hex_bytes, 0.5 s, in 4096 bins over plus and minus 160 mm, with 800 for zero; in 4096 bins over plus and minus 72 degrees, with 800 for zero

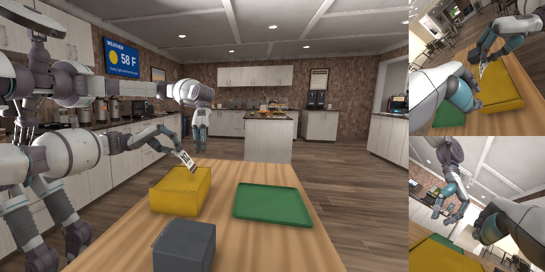R -105 189 729, 83 53 -17, 52 -85 -12, 0, tips 22 51 152, 29 67 154, 5 68 154. L -22 207 827, 0 100 0, -4 0 100, 20, tips 21 -38 153, 30 -78 154, 6 -78 154. Base. Camera 379, 0 19 98, 100 0 0

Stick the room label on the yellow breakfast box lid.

8267EF8088017FA801FFF800800800800800800800800800800800800800800800D48800800800800800800800800800800800800
